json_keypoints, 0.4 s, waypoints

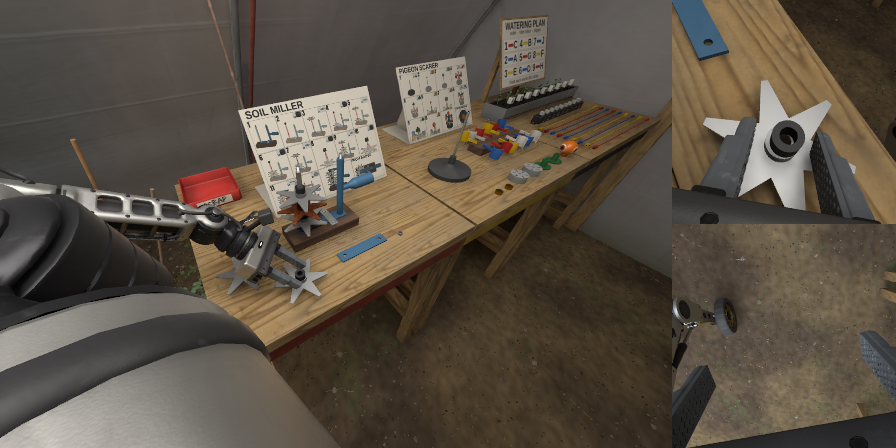R 160 -553 1091, 0 0 -100, 0 -100 0, 110. L 294 348 834, 46 -61 -64, -80 -60 -1, 42. Base. Head 43 43. Camera 102 56 1299, 54 50 -68, 68 -74 0
{"right": {"points": [160.5, -553.1, 1210.7, 160.4, -488.2, 1090.7, 160.5, -618.2, 1090.7]}, "left": {"points": [238.9, 421.6, 911.6, 269.5, 329.8, 834.0, 319.2, 367.2, 834.4]}, "base": [0.0, 0.0, 0.000], "head": [0.742, 0.748]}

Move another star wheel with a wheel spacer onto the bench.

{"right": {"points": [160.2, -553.2, 1210.7, 160.1, -488.3, 1090.6, 160.2, -618.3, 1090.7]}, "left": {"points": [233.6, 484.6, 1005.2, 264.4, 393.0, 927.6, 314.0, 430.5, 928.0]}, "head": [0.740, 0.748]}
